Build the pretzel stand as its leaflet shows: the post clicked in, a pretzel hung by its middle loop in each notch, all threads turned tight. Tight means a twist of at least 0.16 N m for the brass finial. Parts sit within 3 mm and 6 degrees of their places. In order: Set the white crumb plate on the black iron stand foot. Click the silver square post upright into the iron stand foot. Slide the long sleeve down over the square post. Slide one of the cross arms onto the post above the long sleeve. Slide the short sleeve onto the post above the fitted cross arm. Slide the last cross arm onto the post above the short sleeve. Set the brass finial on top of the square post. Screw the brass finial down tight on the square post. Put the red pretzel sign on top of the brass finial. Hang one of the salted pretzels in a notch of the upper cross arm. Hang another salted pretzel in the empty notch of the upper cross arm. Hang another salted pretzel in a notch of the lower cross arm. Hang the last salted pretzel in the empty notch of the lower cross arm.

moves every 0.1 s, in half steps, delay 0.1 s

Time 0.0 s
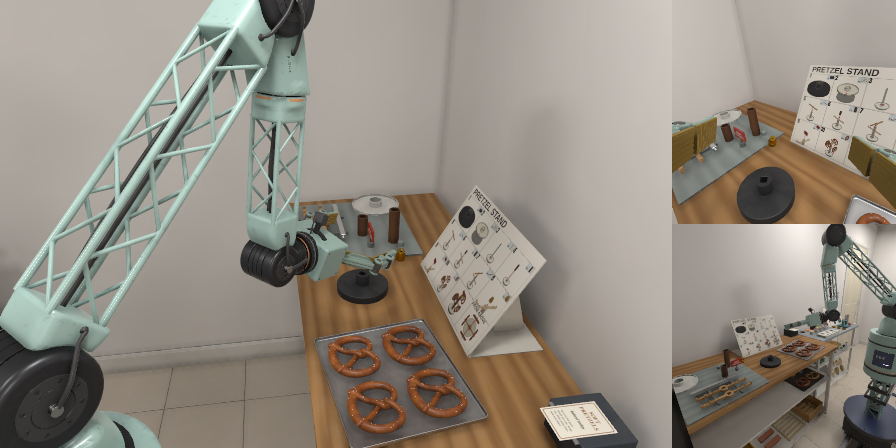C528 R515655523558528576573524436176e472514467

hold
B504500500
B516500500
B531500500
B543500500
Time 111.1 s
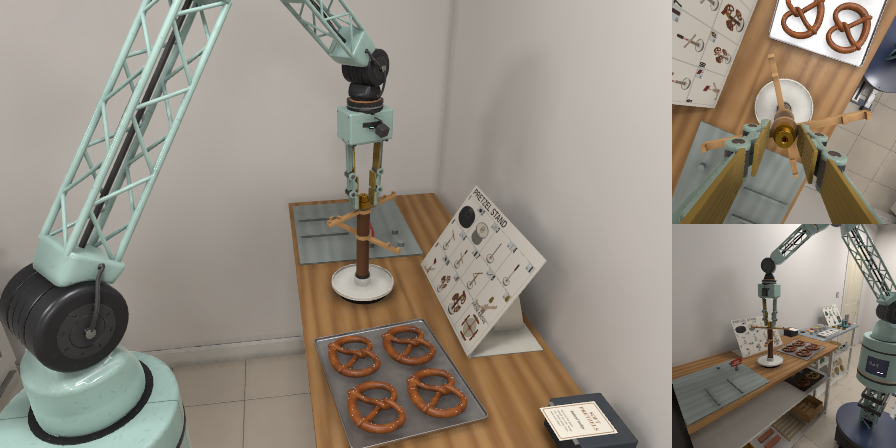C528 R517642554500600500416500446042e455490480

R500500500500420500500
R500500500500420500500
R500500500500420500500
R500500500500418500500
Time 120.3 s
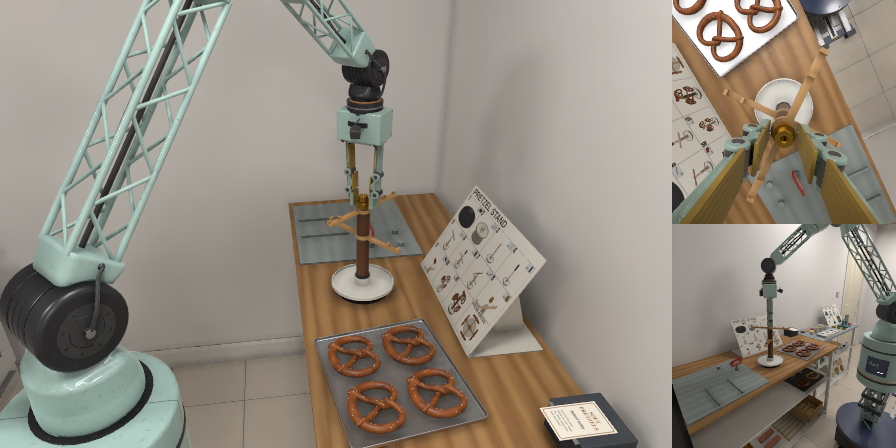C528 R517643554500600500406500534042e455490480

R500500500500420500500
R500500500500420500500
R500500500500420500500
R500500500500420500500
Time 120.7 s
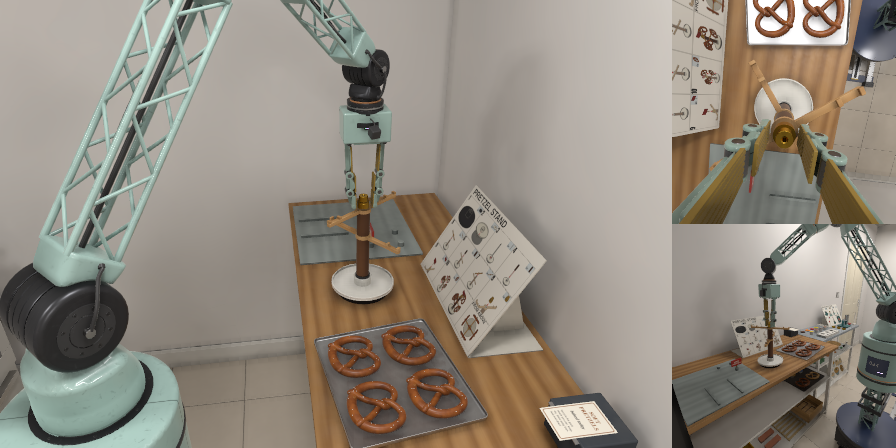C528 R517643554500600500404499473042e455490480

R501500502500420500500
R500500500500420500500
R500500500500420500500
R500500500502420499500
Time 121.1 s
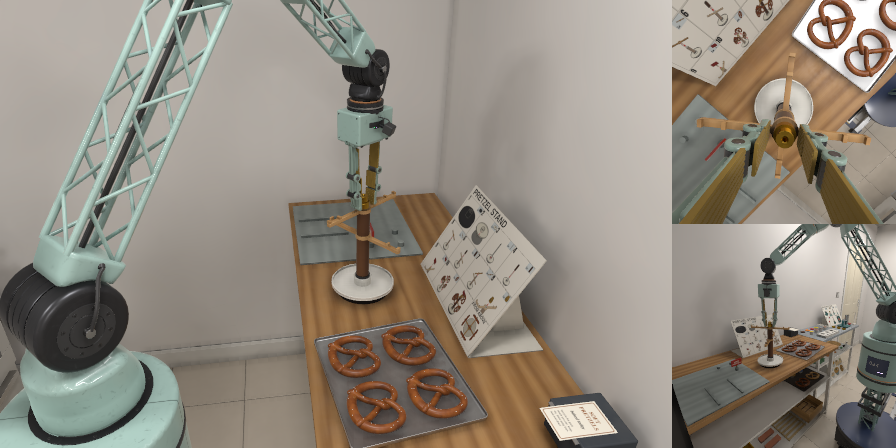C528 R517643554500600500437499422042e455490480

R500500500502420499500
R500498500500420500500
R500500500500420500500
R500500500500420500500
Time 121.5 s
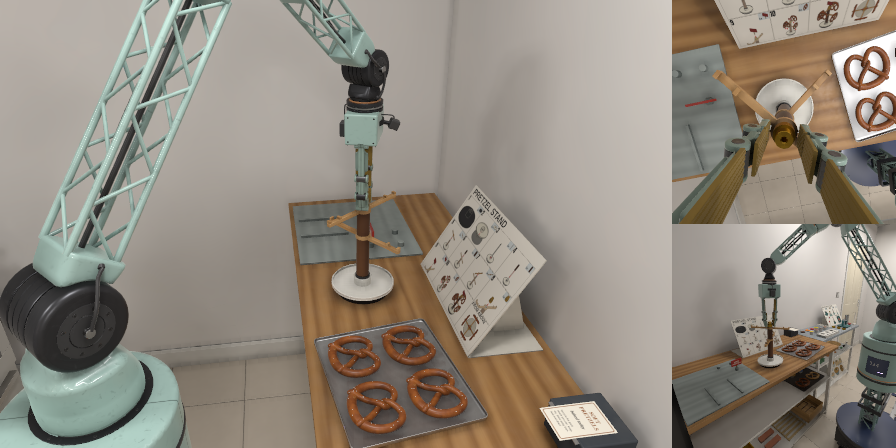C528 R517643554500600500493500400042e455490480

R500500500500420500500
R500500500500420500500
R500500500500432500500
R500500500500462500500
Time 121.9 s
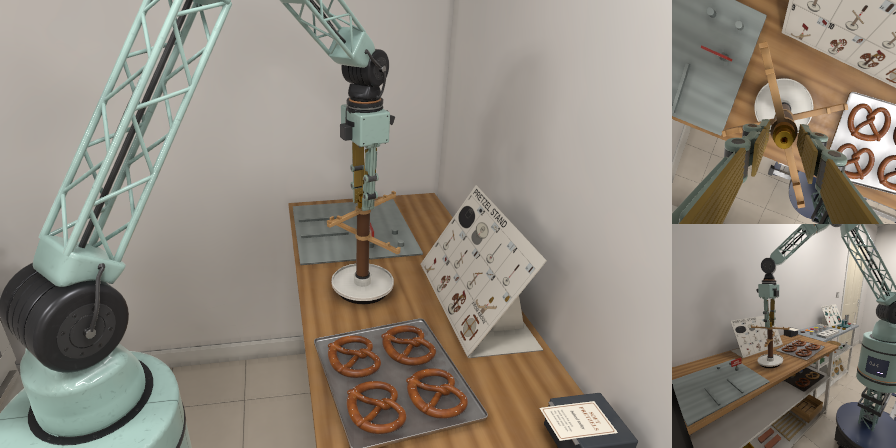C528 R517643554500600500551500414042e455490480

R500500500500488500500
hold
R500500500500502500460
R500500500500502500460
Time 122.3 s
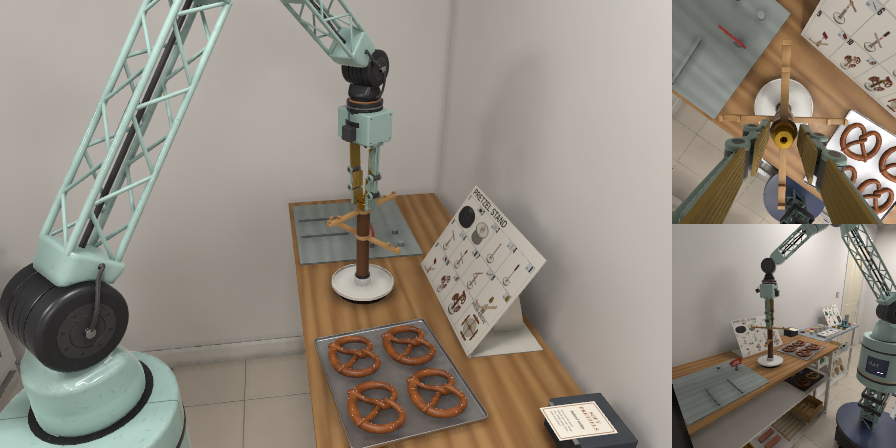C528 R517643554500600500561500420042e455490480

R500500500500500500460
hold
R500500500500500500490
R500500500500500500490
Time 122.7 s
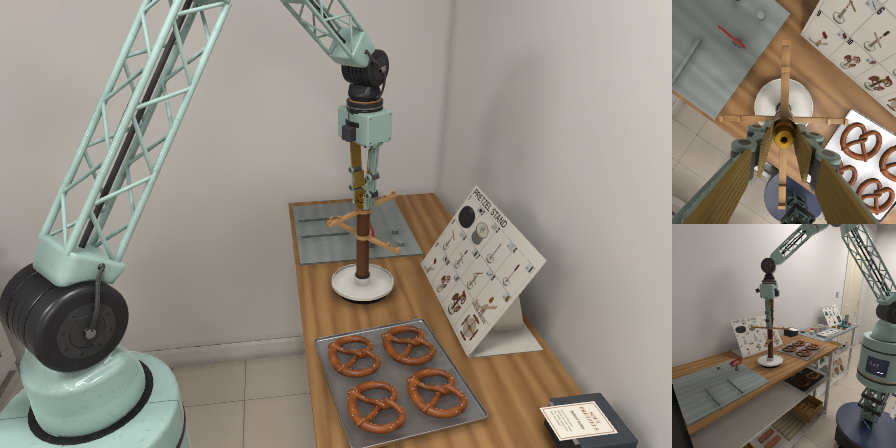C528 R517643554500600500560500420031e455490480

R500500500500500500490
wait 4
R500500500500534500500
R500500500500568500500
R500500500500580500500
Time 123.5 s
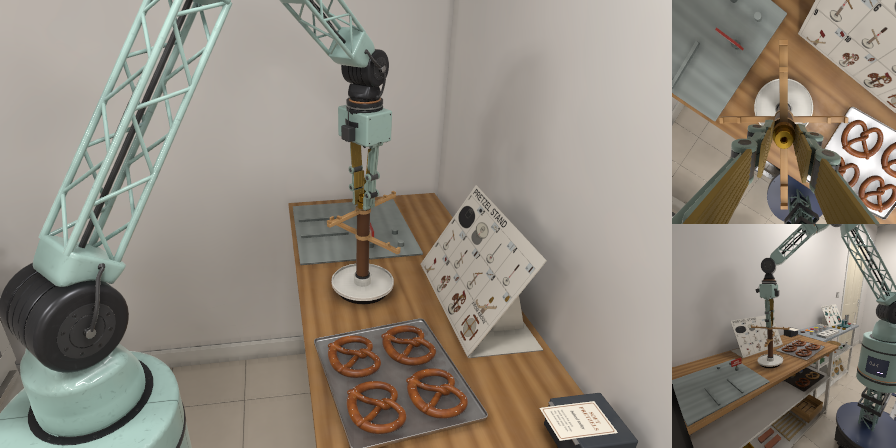C528 R517643554500600500545500411031e455490480

R500500500500582500500
R500500500500580500500
R500500500500580500500
R500500500500580500500
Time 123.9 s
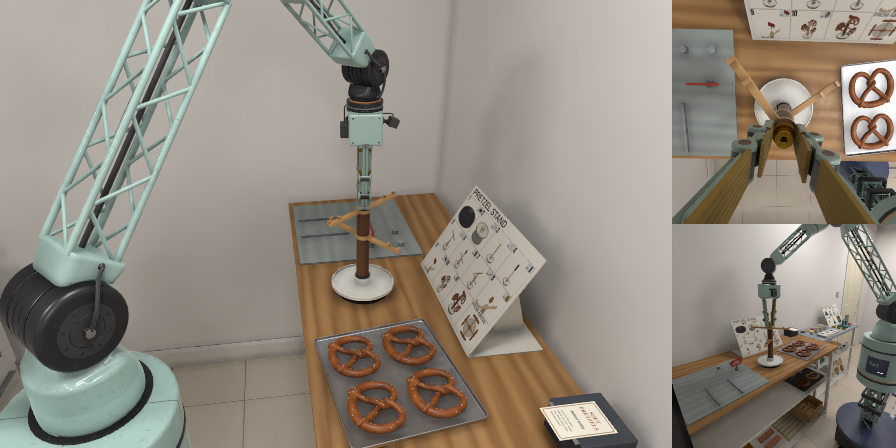C528 R517643554500600500485500401031e455490480

R500500500500580500500
R501500502500582500500
R501500502500580500500
R501500502500580500500
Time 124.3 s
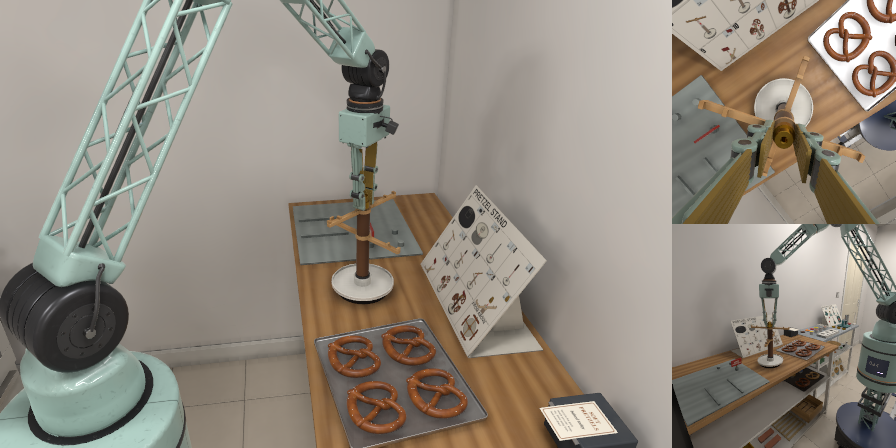C528 R517643554500600500430500428031e455490480

R501500502500580500500
R501500502500580500500
R501500502500580500500
R501500502500580500500
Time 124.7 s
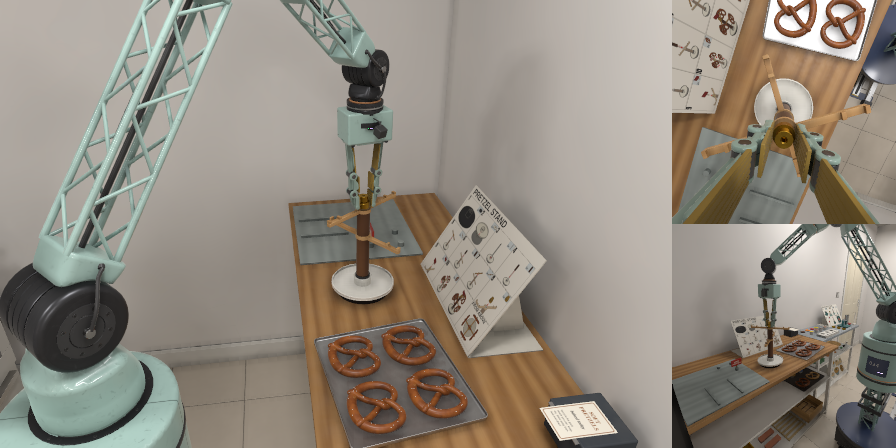C528 R517643554500600500402500481031e455490480

R501500502500582500500
R501500502500580500500
R501500502500580500500
R501500502500580500500
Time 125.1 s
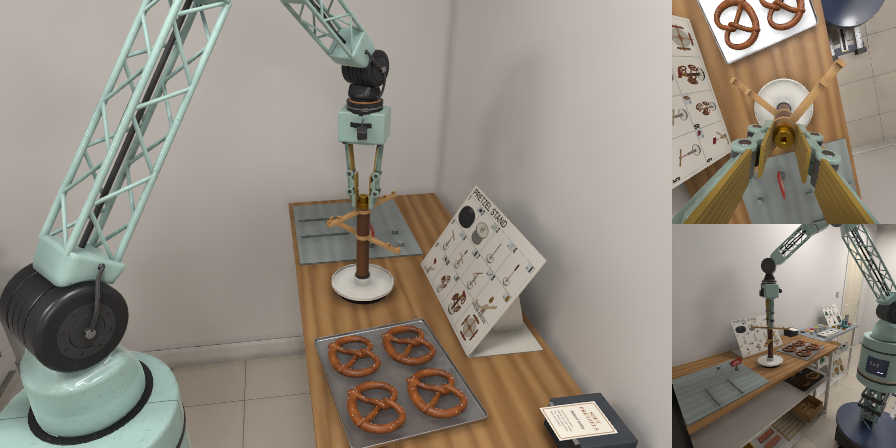C528 R517643554500600500409500542031e455490480

R503500501500580500500
R503500501500580500500
R503500501500580500500
R501500502500582500500
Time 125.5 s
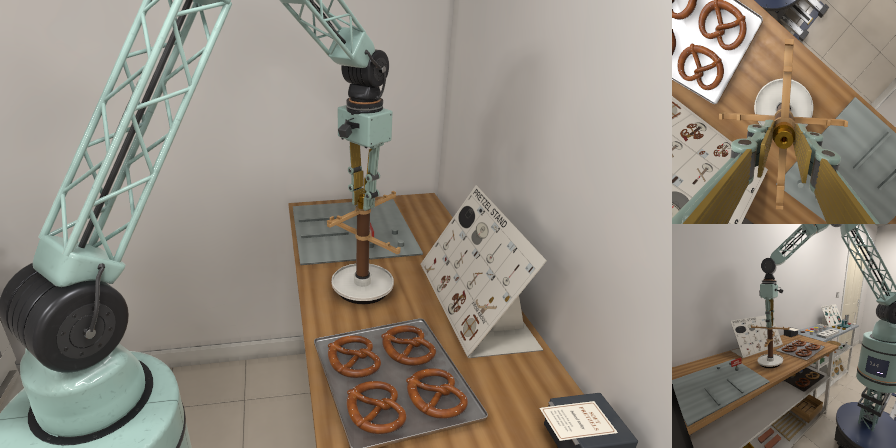C528 R517643554500600500450500587031e455490480

R503500501500580500500
R503500501500580500500
R503500501500580500500
R503500501500580500500
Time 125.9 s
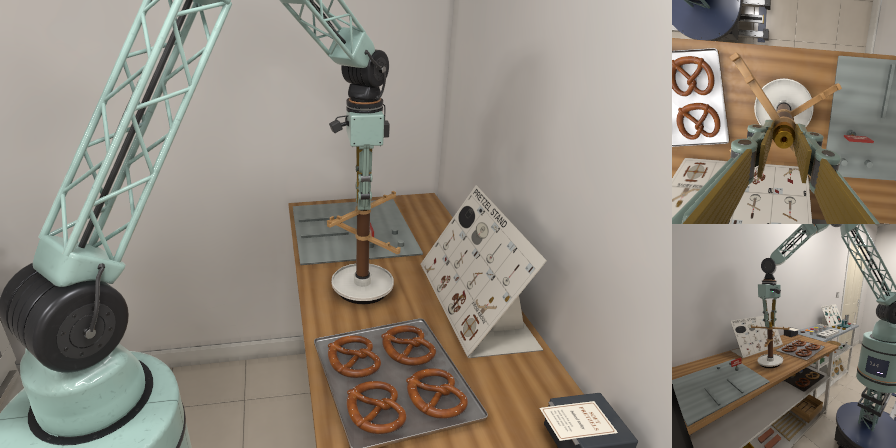C528 R517643554500600500510500600031e455490480

R503500501500580500500
R503500501500580500500
R502500499500580500500
R502500499500580500500
